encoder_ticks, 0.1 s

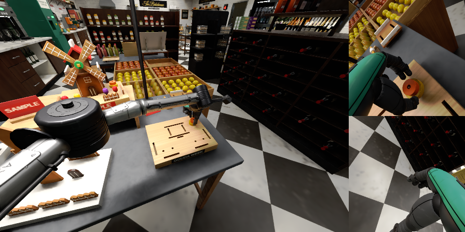R joints 85 135 -44 132 97 -81 43, 278 -487 293, 1 0 -100, 78 -62 1, 96, tips 15 -12 123, 21 106 124, 4 106 125, -13 107 122, -28 104 102. L joints 96 -5 -93 64 50 -73 76, 601 -142 64, 3 -1 -100, -100 0 -3, 42, tips 15 -18 124, 24 -75 126, 7 -76 125, -10 -40 64, -22 -40 59. Torso joints 209. Base. Head -4 30. Camera 164 -7 448, 77 -7 -63, -8 -100 1
3018,3582,1544,3548,3150,1132,2537,96,15,-12,123,21,106,124,4,106,125,-13,107,122,-28,104,102,3136,1996,988,2778,2618,1213,2918,42,15,-18,124,24,-75,126,7,-76,125,-10,-40,64,-22,-40,59,209,0,0,2048,1997,2385

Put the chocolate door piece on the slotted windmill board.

3018,3583,1544,3548,3150,1132,2536,96,15,-12,123,21,106,124,4,106,125,-13,107,122,-28,104,102,3144,1998,996,2783,2623,1204,2912,42,15,-18,124,24,-75,126,7,-76,125,-10,-40,65,-21,-40,59,209,0,0,2048,1997,2385
